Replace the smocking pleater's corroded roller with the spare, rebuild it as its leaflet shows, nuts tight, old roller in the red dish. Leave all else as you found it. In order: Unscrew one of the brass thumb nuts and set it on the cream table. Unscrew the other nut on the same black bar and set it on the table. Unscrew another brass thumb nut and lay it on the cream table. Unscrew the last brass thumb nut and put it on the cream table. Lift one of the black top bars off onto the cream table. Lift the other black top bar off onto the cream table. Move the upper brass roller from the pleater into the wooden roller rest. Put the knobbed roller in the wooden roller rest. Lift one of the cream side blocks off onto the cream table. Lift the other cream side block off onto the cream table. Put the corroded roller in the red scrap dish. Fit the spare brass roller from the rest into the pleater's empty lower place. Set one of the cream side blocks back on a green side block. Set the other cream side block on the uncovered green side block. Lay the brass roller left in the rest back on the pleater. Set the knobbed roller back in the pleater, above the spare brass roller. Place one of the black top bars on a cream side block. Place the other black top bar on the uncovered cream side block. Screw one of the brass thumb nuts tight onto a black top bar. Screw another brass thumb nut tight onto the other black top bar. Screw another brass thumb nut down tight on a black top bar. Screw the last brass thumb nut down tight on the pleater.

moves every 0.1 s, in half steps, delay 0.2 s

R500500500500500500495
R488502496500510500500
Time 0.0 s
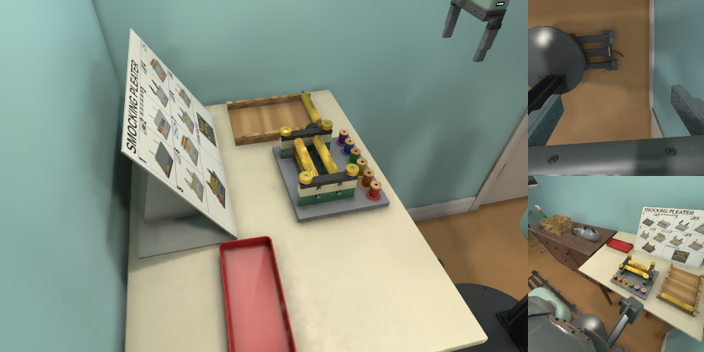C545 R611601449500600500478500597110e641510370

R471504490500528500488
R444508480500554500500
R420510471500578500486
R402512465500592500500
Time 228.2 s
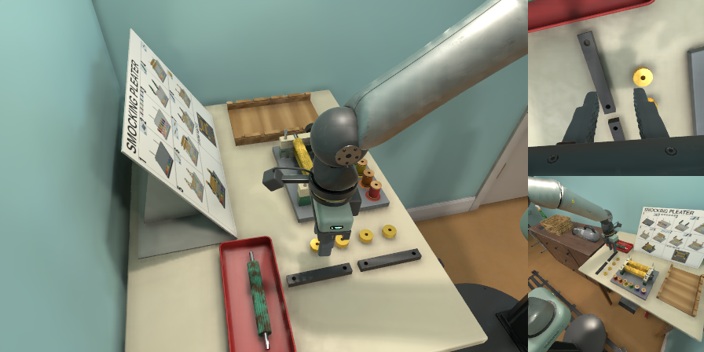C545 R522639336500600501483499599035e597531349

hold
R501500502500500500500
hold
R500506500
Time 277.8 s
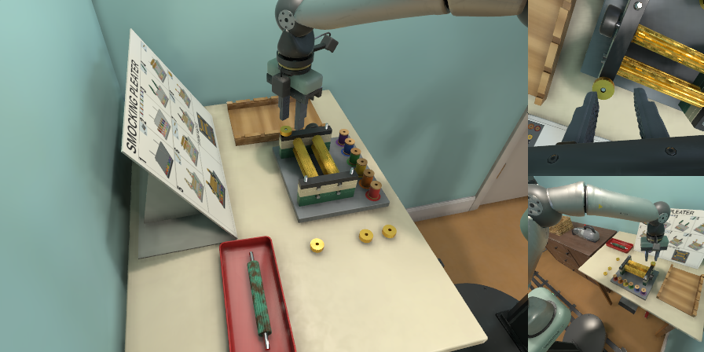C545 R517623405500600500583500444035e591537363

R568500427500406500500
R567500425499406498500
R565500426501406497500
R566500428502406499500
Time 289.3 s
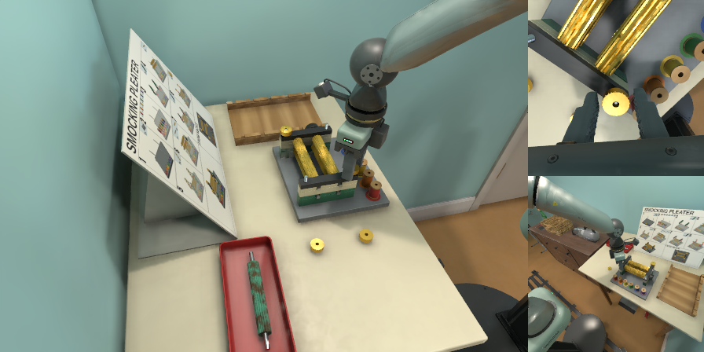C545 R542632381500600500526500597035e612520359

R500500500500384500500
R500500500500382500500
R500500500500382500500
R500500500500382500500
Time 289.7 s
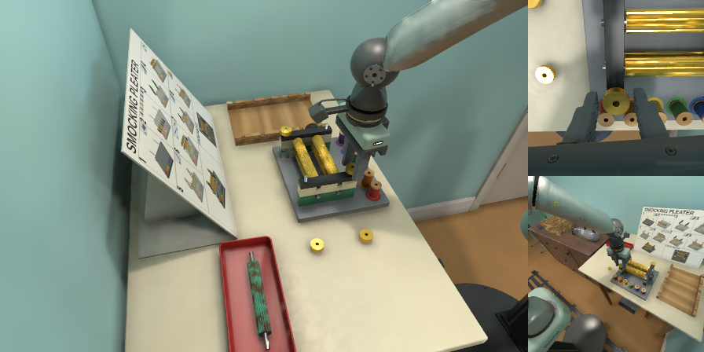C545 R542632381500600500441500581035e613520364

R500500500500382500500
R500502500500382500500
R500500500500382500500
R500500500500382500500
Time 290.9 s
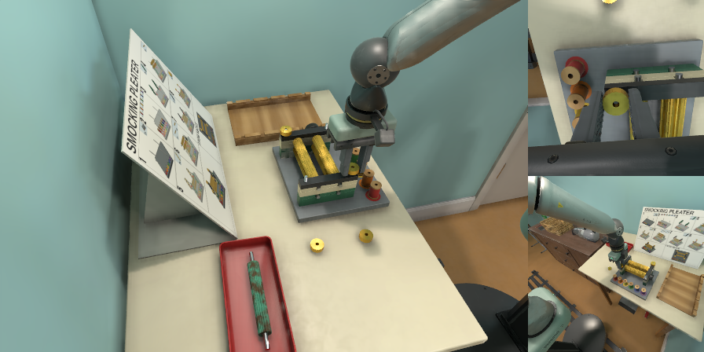C545 R542632381500600500400500499025e614520371

R500500500500618500500
R500500500500618500500
R500500500500618500500
R500500500500618500500
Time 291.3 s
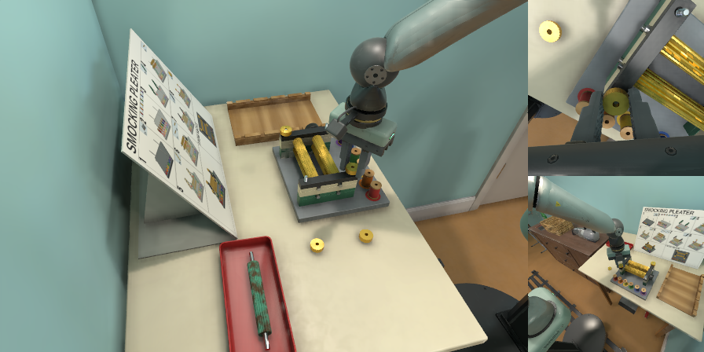C545 R542632381500600500437500577025e613520365

R500500500500618500500
R500500500500618500500
R500500500500618500500
R500500500500618500500
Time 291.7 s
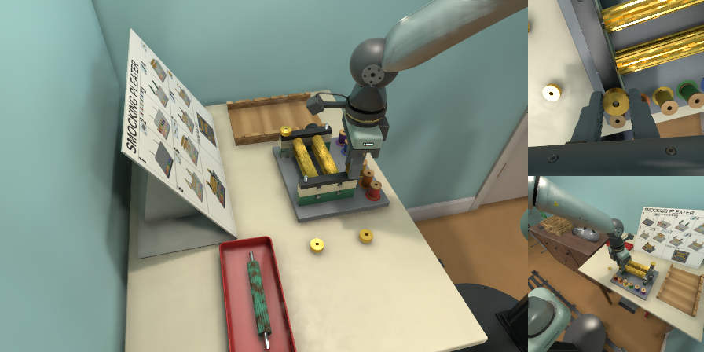C545 R542632381500600500532500595025e612520360

R500500500500618500500
R500500500500618500500
R500500500500618500500
R500500500502618499500
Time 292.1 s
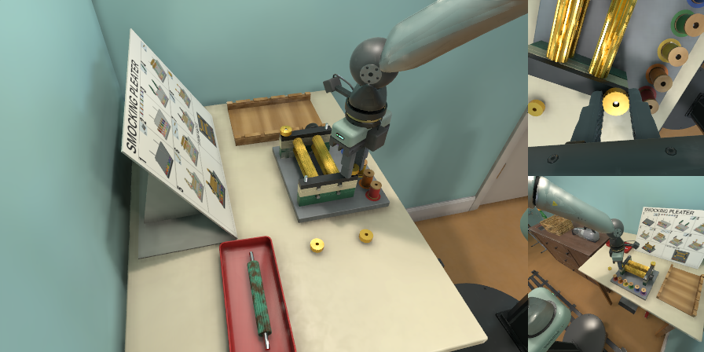C545 R542632381500600500594500534025e610521354

R500500500502618499500
R500500500500618500500
R500500500500618500500
R500500500500618500500
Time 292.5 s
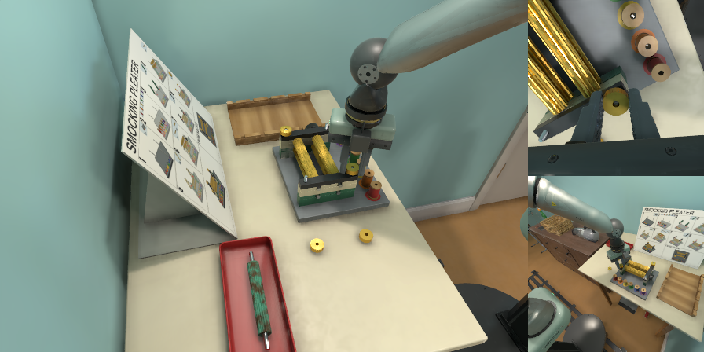C545 R542632381500600500585500447025e609522347

R500500500500618500500
R500500500500610500500
R500500500500568500500
hold
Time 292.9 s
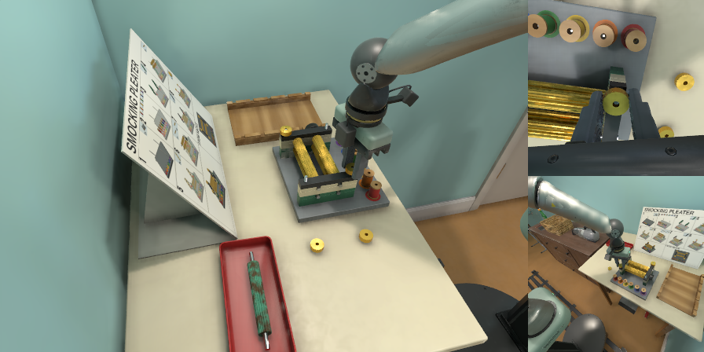C545 R542632381500600500519500402025e606525340

hold
R500500500500500500500
R500500500500492500510
R500500500500450500500
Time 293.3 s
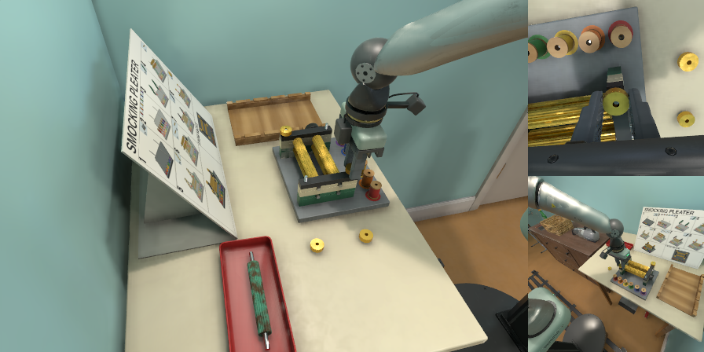C545 R542632381500600500515500401025e606525339

R500500500500406500500
R501500502500386500500
R500500500500382500500
R500500500500382500500
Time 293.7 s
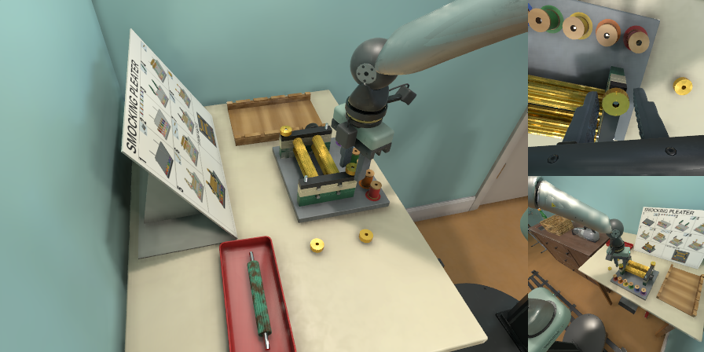C545 R542632381500600500568500426035e608523344

R500500500500382500500
R500500500500382500500
R500500500500382500500
R500498500500382500500
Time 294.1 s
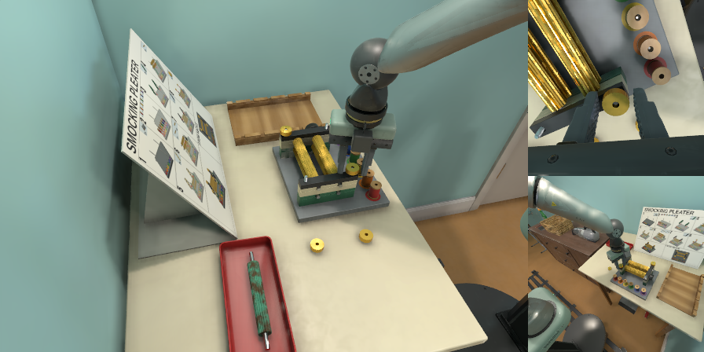C545 R542632381500600500598500518035e610521351

R500500500500382500500
R500500500500384500500
R500500500500382500500
R500500500500382500500
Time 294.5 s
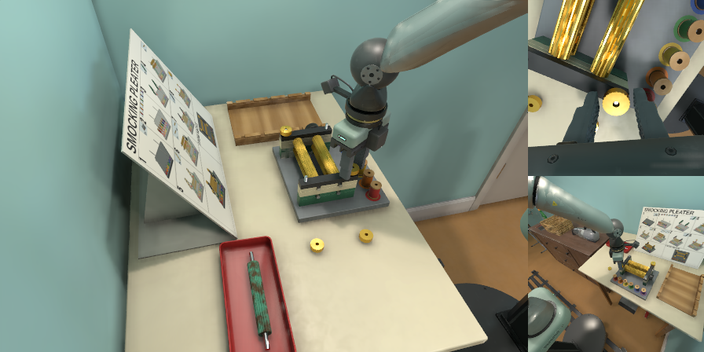C545 R542632381500600500547500588035e611520358

R500500500500382500500
R500500500500382500500
R500500500500382500500
R500500500500384500500
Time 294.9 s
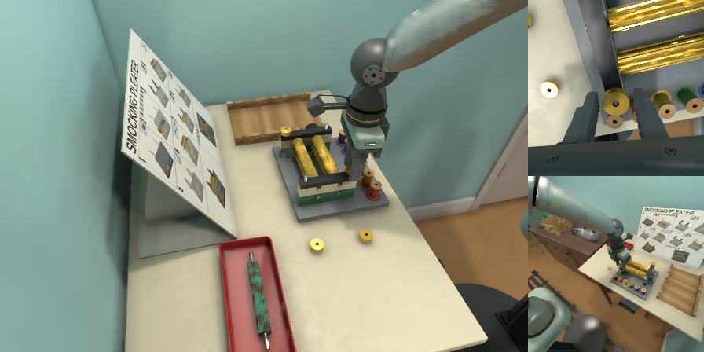C545 R542632381500600500470500596035e613520363

R500500500500384500500
R500500500500382500500
R500500500500382500500
R500500500500382500500
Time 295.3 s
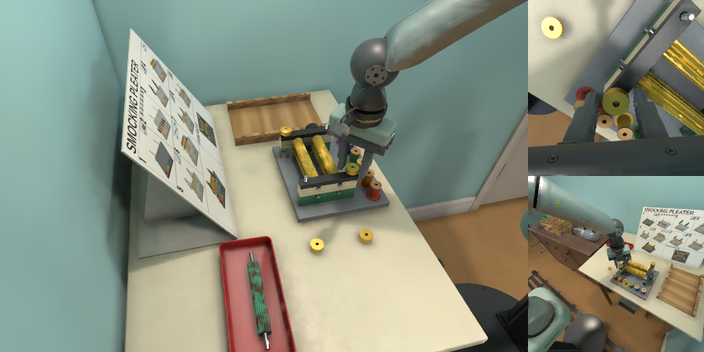C545 R542632381500600500407500537035e614520369

R500500500500382500500
R500500500500382500500
R500500500500398500465
R500500500500482500500
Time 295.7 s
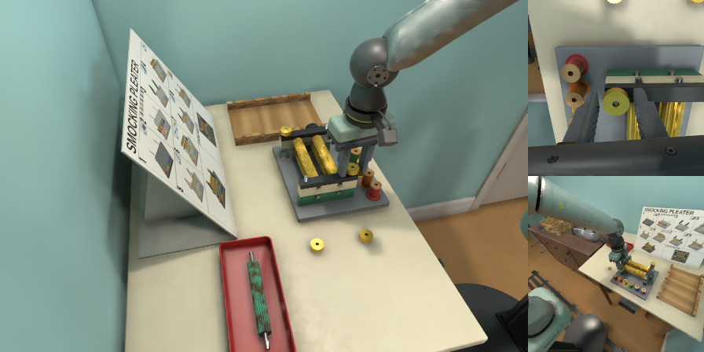C545 R542632381500600500419500442035e615521375

R500500500500572500500
R500500500500612500500
R500500500500618500500
R500500500500618500500
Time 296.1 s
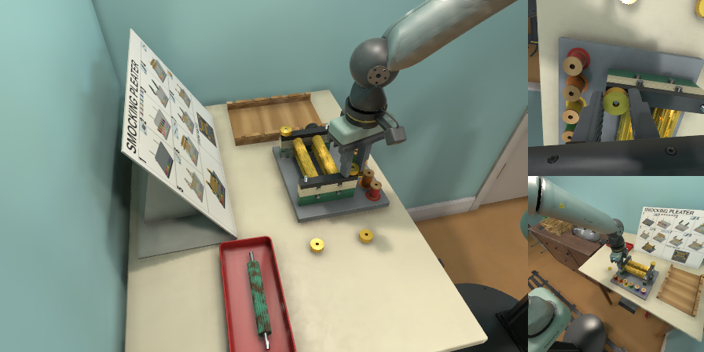C545 R542632381500600500401500488024e615520373

R500500500500618500500
R500500500500618500500
R500502500500618500500
R500500500500618500500
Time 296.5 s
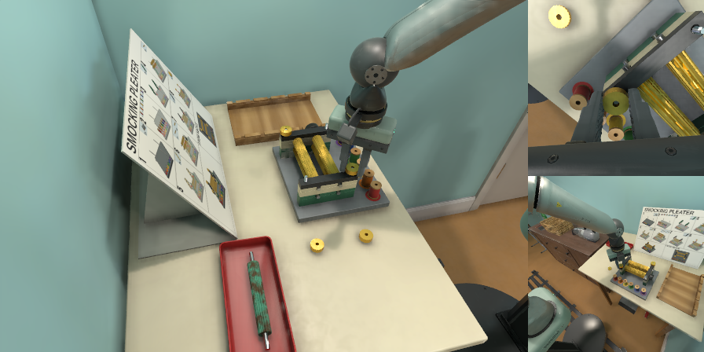C545 R542632381500600500421500562024e614520367

R500500500502618499500
R500500500502618499500
R500500500500618500500
R500500500501618502500
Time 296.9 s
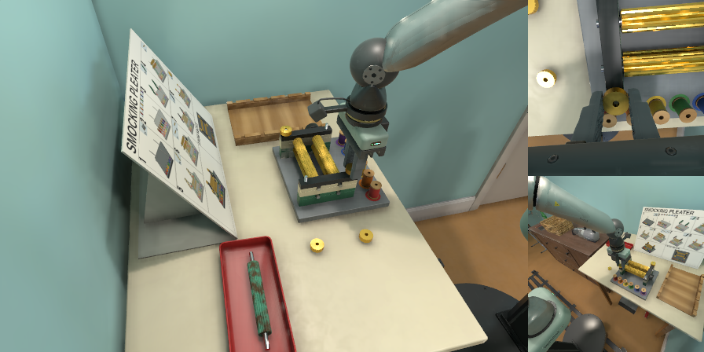C545 R542632381500600500500500600024e612520361

R500502500500618500500
R500500500500618500500
R500500500500618500500
R500500500500618500500
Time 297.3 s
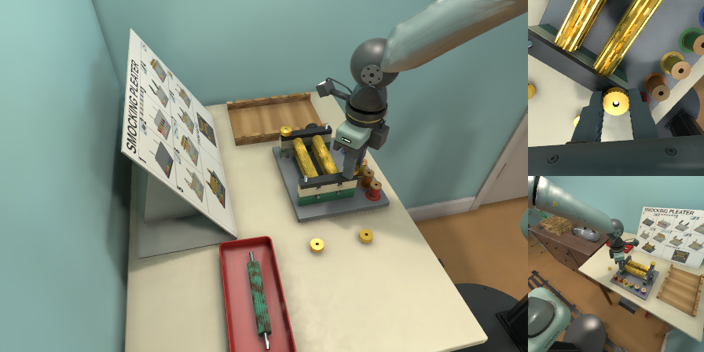C545 R542632381500600500578500563024e611520356

R500502500500618500500
R500502500500616500500
R500502500500616500500
R500502500500618500500
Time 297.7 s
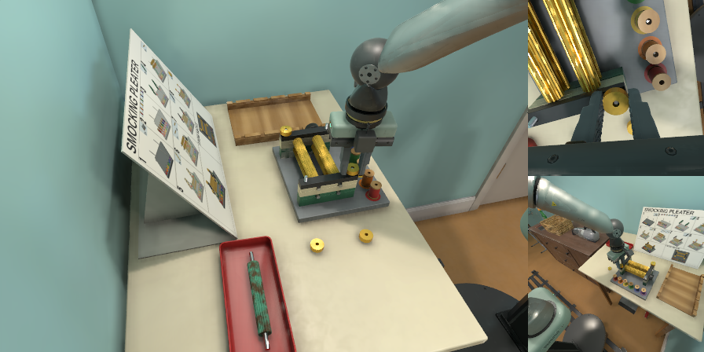C545 R542632381500600500595500468024e609522349

R500502500500618500500
R500502500500618500500
R500502500500610500500
R500500500502568499500
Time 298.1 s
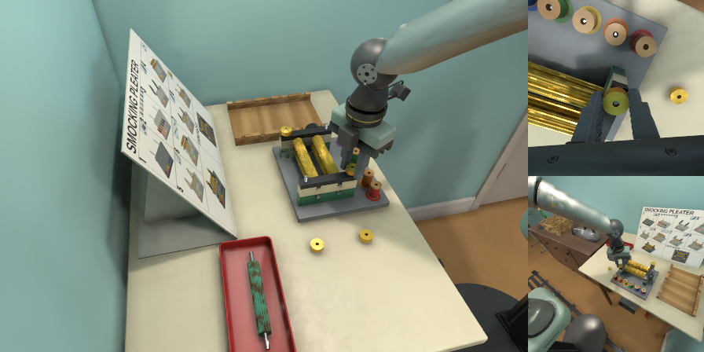C545 R542632381500600500544500410024e607524342

R500500500502524499500
R500500500500504500500
hold
R500500500500490500511
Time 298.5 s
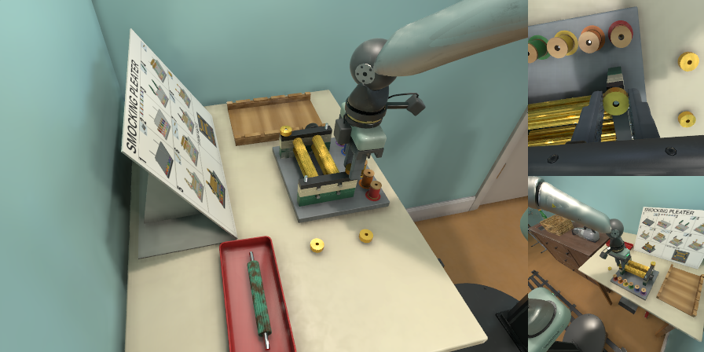C545 R542632381500600500514500401024e606525339

R500500500500448500500
R501500502500406500500
R501500502500386500500
R500500500500382500500
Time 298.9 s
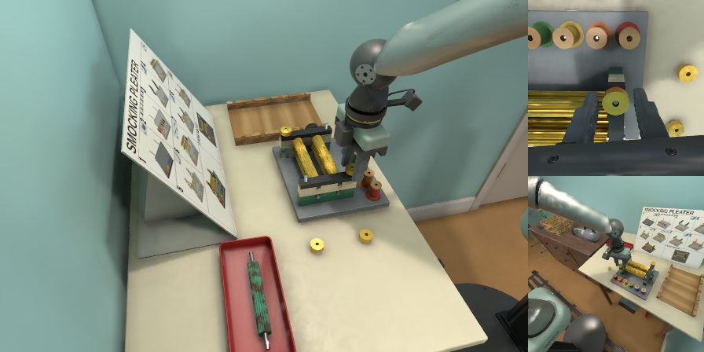C545 R542633381500600500559500419035e607524342

R499500498500382500500
R500500500500382500500
R500500500500382500500
R500500500499384498500
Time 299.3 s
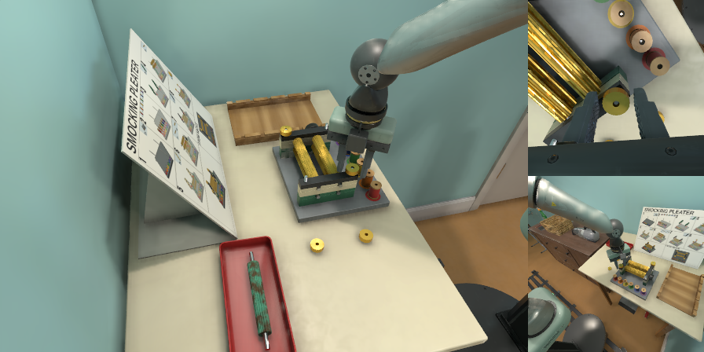C545 R542633381500600500599500485035e609521350

R500500500499382498500
R500500500500382500500
R500500500500382500500
R500500500500384500500
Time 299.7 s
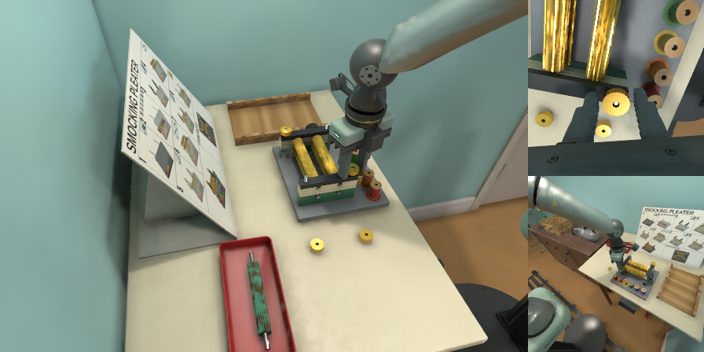C545 R542633381500600500565500576035e611520356

R500500500500384500500
R502500499500382500500
R500500500500382500500
R500500500500382500500
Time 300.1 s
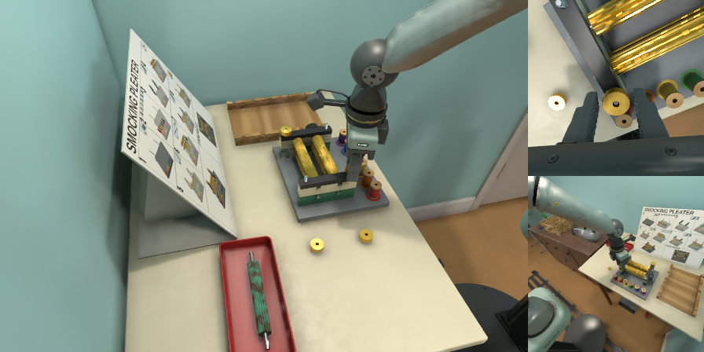C545 R542633381500600500482500598035e612520362

R500500500500382500500
R500500500500382500500
R500500500500382500500
R500500500500382500500
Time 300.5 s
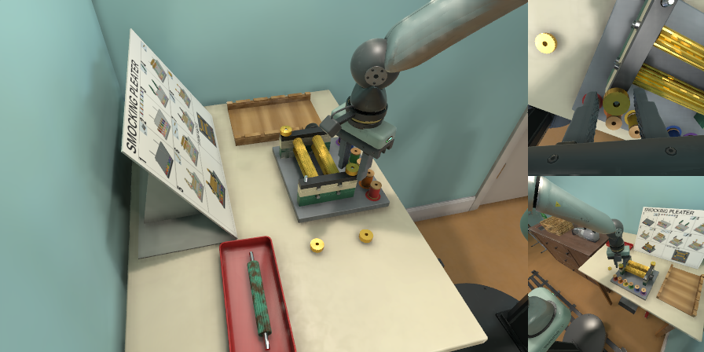C545 R542633381500600500417500556035e614520368

R500500500500384500500
R500500500500384500500
R500500500500382500500
R500500500500398500465
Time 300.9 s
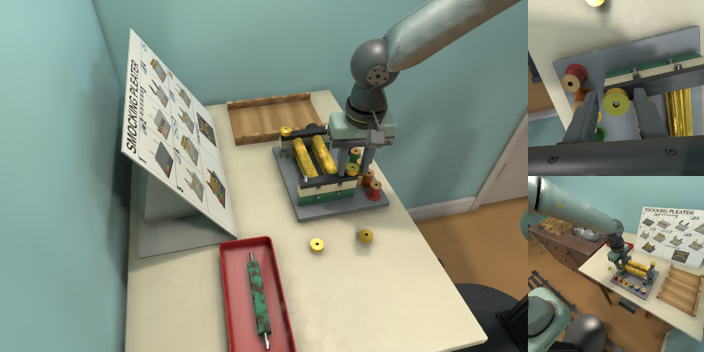C545 R542633381500600500408500461035e615520374

R500500500500482500500
R500500500500570500500
R500500500500610500500
R500500500500618500500
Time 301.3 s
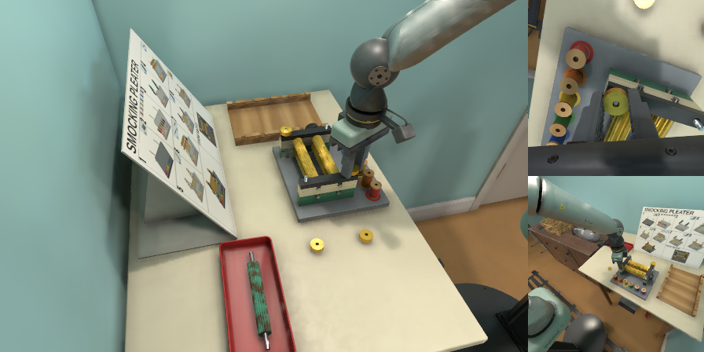C545 R542632381500600500410500456023e615521375

R500500500500620500500
R500500500500618500500
R500502500500618500500
R500502500500618500500
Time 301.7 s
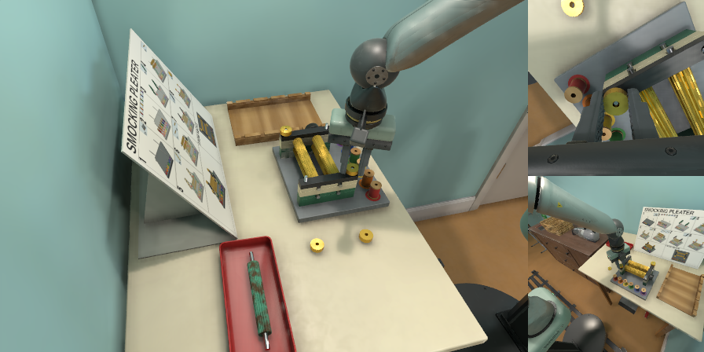C545 R542633381500600500415500553023e614520369

R500500500500618500500
R500500500500618500500
R500500500500618500500
R500500500500618500500
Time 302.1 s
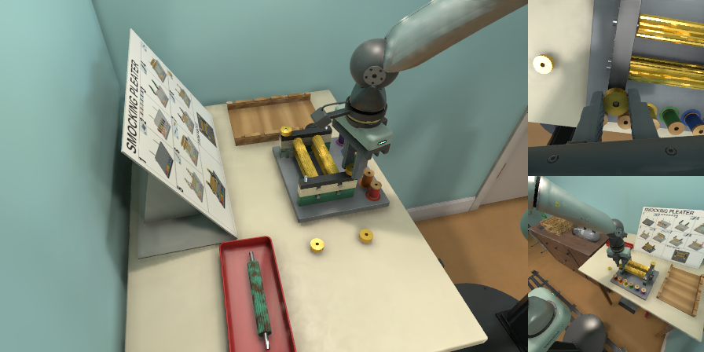C545 R542633381500600500489500599023e613520363

R500502500500618500500
R500502500500618500500
R500500500500618500500
R500500500500616500500
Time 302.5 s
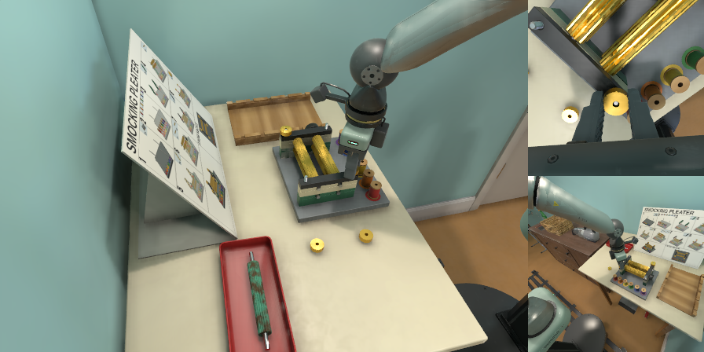C545 R542633381500600500562500578023e611520357

R500500500500618500500
R500502500500618500500
R500502500500618500500
R500502500500618500500
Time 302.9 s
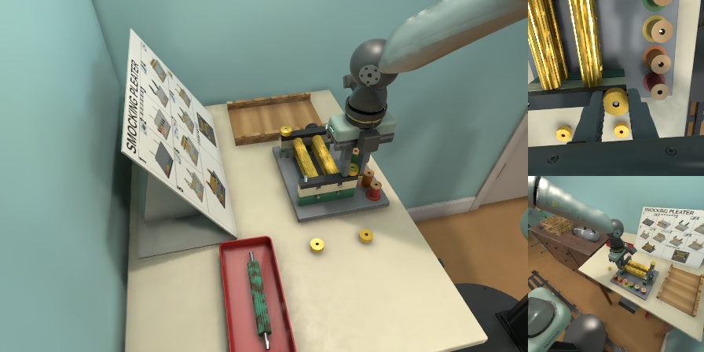C545 R542633381500600500599500489023e610521351

R500502500500618500500
R500502500500616500500
R500502500500616500500
R500502500500610500500
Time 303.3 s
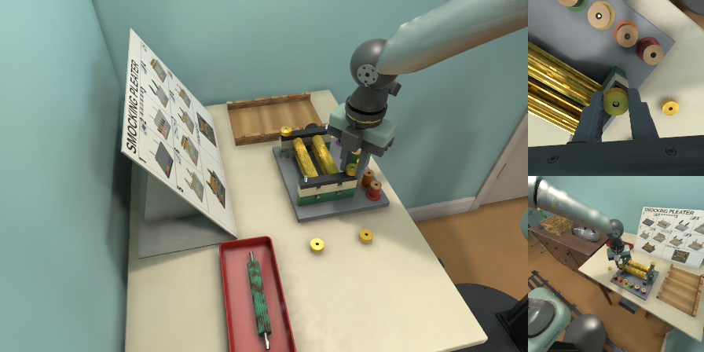C545 R542633381500600500563500422023e608523344

R500500500500568500500
R500500500500524500500
hold
hold
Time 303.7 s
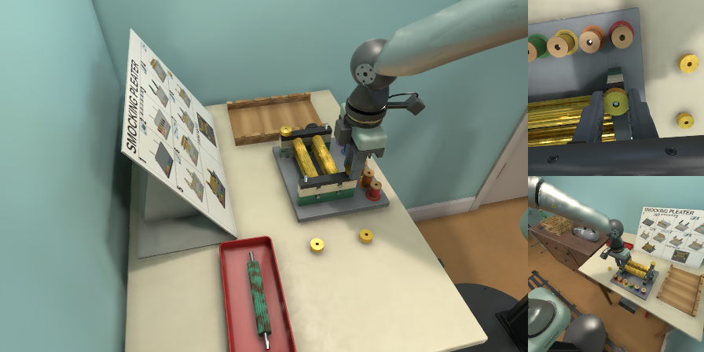C545 R542633381500600500515500401023e606525339

R500500500500450500512
R500500500500400500500
R500500500500384500500
R500500500500382500500
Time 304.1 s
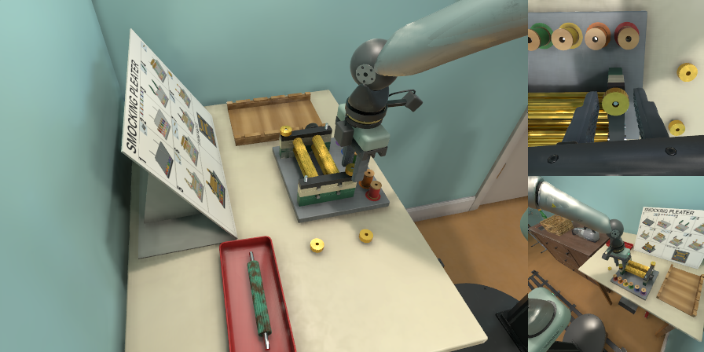C545 R542633381500600500550500413035e607524343

R500500500500382500500
R500500500500382500500
R500500500500382500500
R500500500500382500500
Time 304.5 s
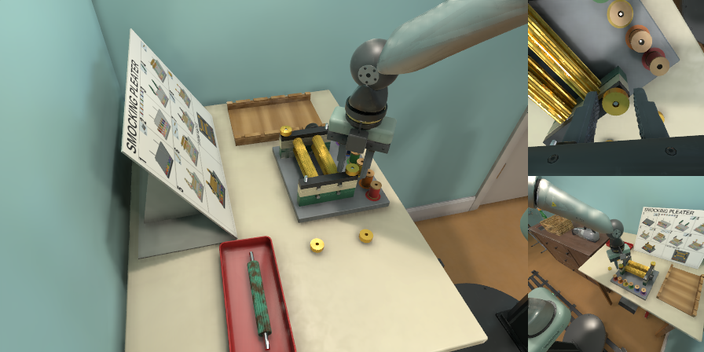C545 R542633381500600500599500485035e609522350

R500500500500382500500
R500500500500382500500
R500500500500382500500
R500500500500382500500
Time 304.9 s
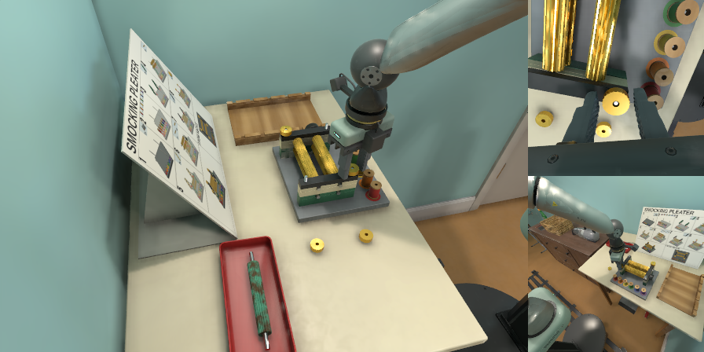C545 R542633381500600500573500568035e611520356

R500500500500384500500
R500500500500382500500
R500500500500382500500
R500500500500382500500
